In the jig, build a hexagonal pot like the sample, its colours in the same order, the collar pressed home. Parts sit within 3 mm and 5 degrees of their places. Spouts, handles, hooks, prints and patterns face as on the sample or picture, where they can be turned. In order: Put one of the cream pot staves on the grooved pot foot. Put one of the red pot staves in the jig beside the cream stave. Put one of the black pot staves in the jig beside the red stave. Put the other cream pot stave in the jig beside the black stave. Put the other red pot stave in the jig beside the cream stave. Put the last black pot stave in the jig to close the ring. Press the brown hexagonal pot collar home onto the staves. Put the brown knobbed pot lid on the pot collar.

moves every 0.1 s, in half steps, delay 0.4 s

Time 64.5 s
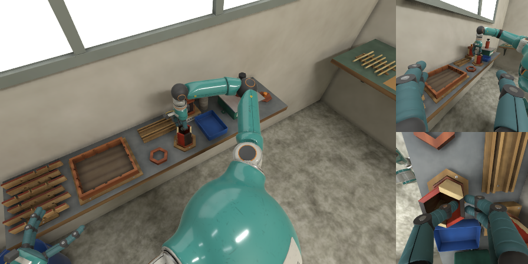C551 R477707425497600504448495585020t500480644i512517646m488517646e552657436 L393670299533507594594504467126t500575645i512426647m488426647e418722222

R440490436498500499500i500521500m500521500e421492494
R434506429497502497500e414500492
R434516427e410504486
R439522432498500499500e418506482
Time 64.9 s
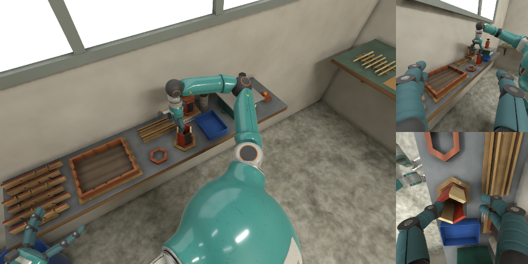C551 R471700417498600503448496585086t500447646i512550647m488550647e542655436 L393670299533507594594504467126t500575645i512426647m488426647e418722222

R447526443
R459524456498500500500
R473516471
R486508485498500500500
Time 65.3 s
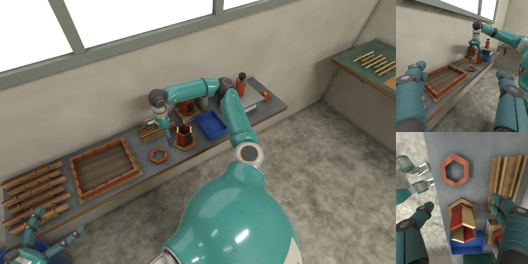C551 R457702402500600501449499586107t500437645i512561647m488561647e523655433 L393670299533507594594504467126t500575645i512426647m488426647e418722222

R495504495
hold
R500500500
hold
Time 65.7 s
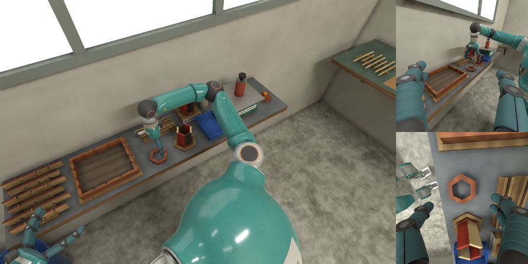C551 R450706395500600500449500586108t500437645i512561647m488561647e515657430 L393670299533507594594504467126t500575645i512426647m488426647e418722222

R500504500
R500516500
R502536501
R503556503
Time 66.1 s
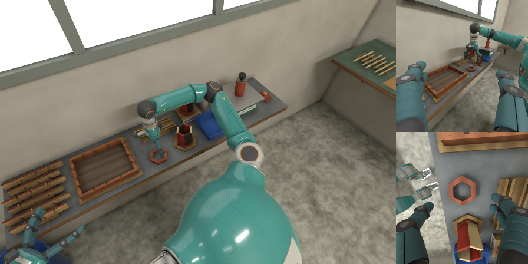C551 R450706395500600500449500586108t500437645i512561647m488561647e515657431 L393670299533507594594504467126t500575645i512426647m488426647e418722222

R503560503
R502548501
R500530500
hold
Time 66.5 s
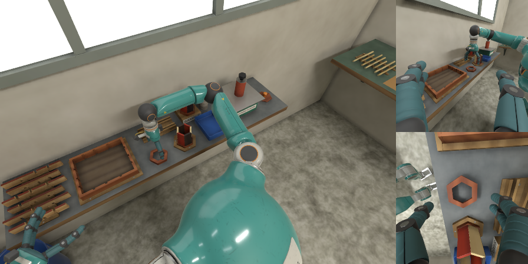C551 R450714395500600500449500586108t500437645i512561647m488561647e515661431 L393670299533507594594504467126t500575645i512426647m488426647e418722222

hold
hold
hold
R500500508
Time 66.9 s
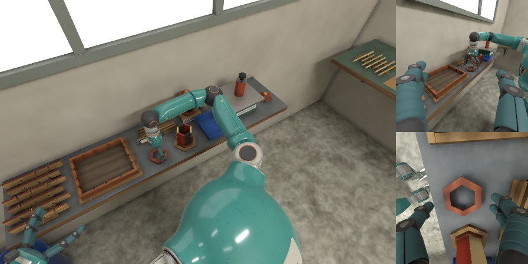C551 R450721395500600500449500586108t500437645i512561647m488561647e515664432 L393670299533507594594504467126t500575645i512426647m488426647e418722222

R500500518
R501500529e514494505
R502500536
R501500533
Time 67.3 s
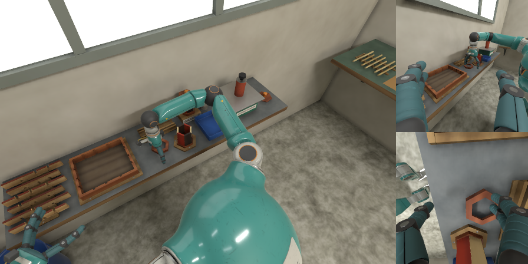C551 R450721396500600500449500586108t500437645i512561647m488561647e515664432 L393670299533507594594504467126t500575645i512426647m488426647e418722222

R501502520
R500500510
hold
R500500500
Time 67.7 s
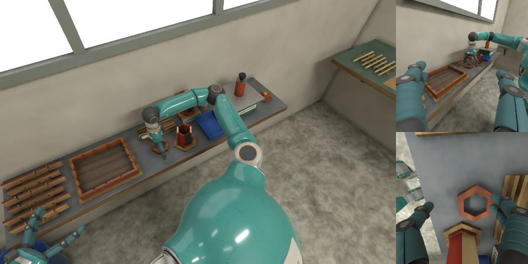C551 R451721402500600500449500586108t500437645i512561647m488561647e519664433 L393670299533507594594504467126t500575645i512426647m488426647e418722222

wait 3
R499500502500502500500
R499500504
R499500506500506500500
R500500510500520500500
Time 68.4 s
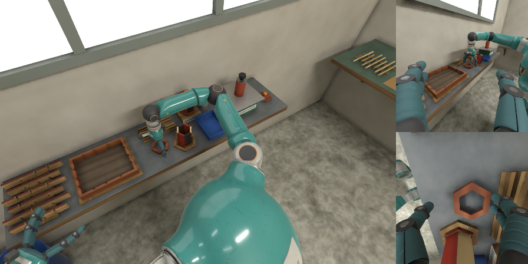C551 R451721404500600500449500586108t500437645i512561647m488561647e519664434 L393670299533507594594504467126t500575645i512426647m488426647e418722222

R501500512500536502500
R501500512500554502500
R501500512500568500500
R499500515500576500500
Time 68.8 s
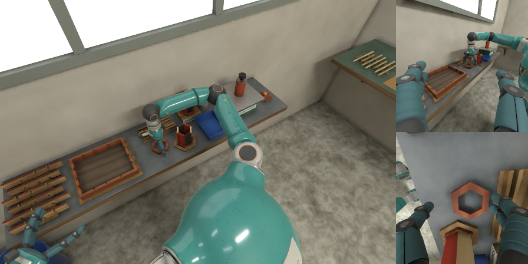C551 R450721405500600500455500589108t500437645i512561647m488561647e519664434 L393670299533507594594504467126t500575645i512426647m488426647e418722222

R499500513500578500500e504492499
R500500510498572500500e504488499
R499500506498560500500
R501502504500544500500
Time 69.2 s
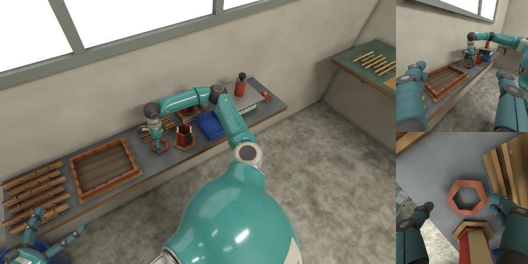C551 R451721408500600500502500600108t500437645i512561647m488561647e521664434 L393670299533507594594504467126t500575645i512426647m488426647e418722222

R500500502500526500500
R500498502500512500500
hold
R500500500
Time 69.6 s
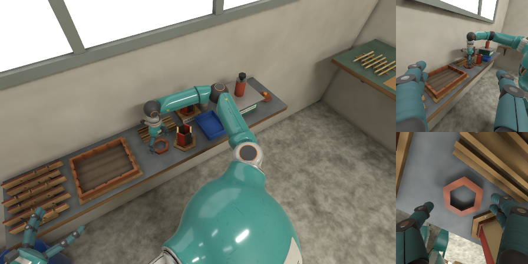C551 R451721410500600500548500588108t500437645i512561647m488561647e521662434 L393670299533507594594503467126t500575645i512426647m488426647e418722222

hold
R500502500t500505500i500497499m500497499
R500508500t500506500i500496499
R500514500i500496500m500496500
R500524500t500503500i500494500m500495500
R500532500i500494500m500494500
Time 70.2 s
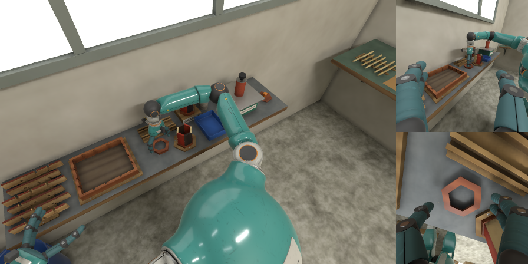C551 R451721410500600500551500586106t500437645i512561647m488561647e522662434 L393670299533507594594504467126t500575645i512426647m488426647e418722222

R500530500500498498500t500502500
R500520498t500503500i500494500m500495500
Rt500503500i500494500m500494500
R500502500t500503500i500494500
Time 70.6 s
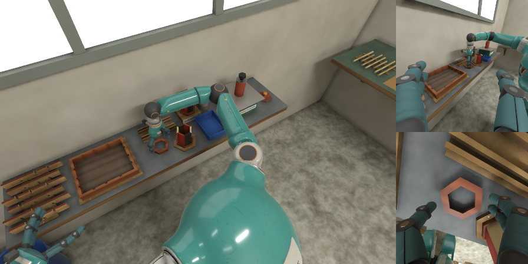C551 R451725410500600500551500586096t500443645i512556646m488556647e521665434 L393670299533507594594504467126t500575645i512426647m488426647e418722222

Rt500504500i500494500m500495500
Rt500504500i500494500m500494500
Rt500504500i500494500
Rt500499500i500500501m500495500
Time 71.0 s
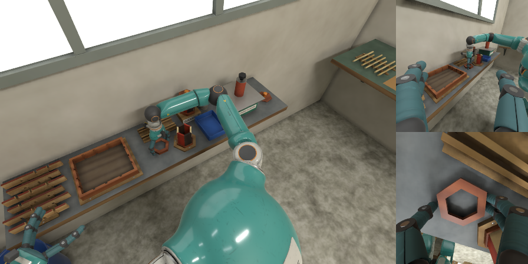C551 R451729410500600500550500587087t500445645i512549646m488550646e521666434 L393670299533507594594504467126t500575645i512426647m488426647e418722222

Rt500518500i500488500m500488500
Rt500536495i500475497m500475497
R500494500t500550488i500464492m500465493
R500486500t500548488i500464492
R500468500t500549486i500461490m500462491
R504450501
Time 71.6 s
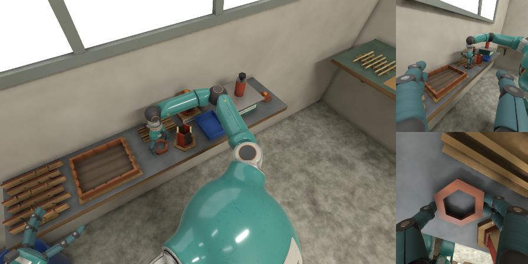C551 R451729410500600500550500587079t500448645i512544647m488544647e521666434 L393670299533507594594504467126t500575645i512426647m488426647e418722222

R509430502t500548487
R511418504500498500500
R517410504e518458496
R526412506e524458496
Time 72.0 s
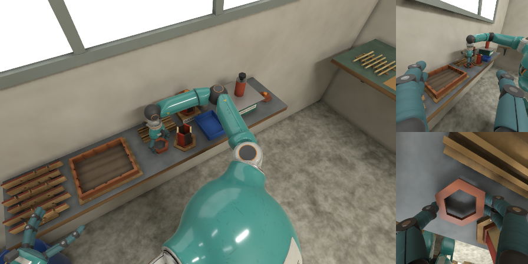C551 R451724410500600500550500586077t500451645i512544647m488545646e521663434 L393670299533507594594503467126t500575645i512426647m488426647e418722222

R542426511e541464501
R557444515e555478506
R576468519500498500500e574490509
R587488523e588496508
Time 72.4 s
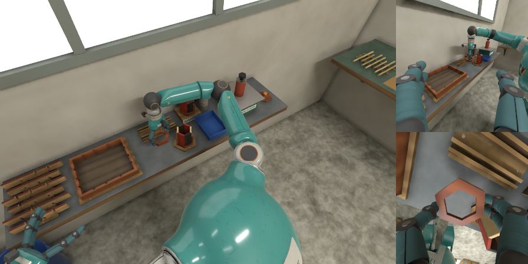C551 R455703411500600500550500587077t500451645i512544647m488545646e525655434 L393670299533507594594503467126t500575645i512426647m488426647e418722222

R581504522
R568514517
R546522512
R527526508500498498500
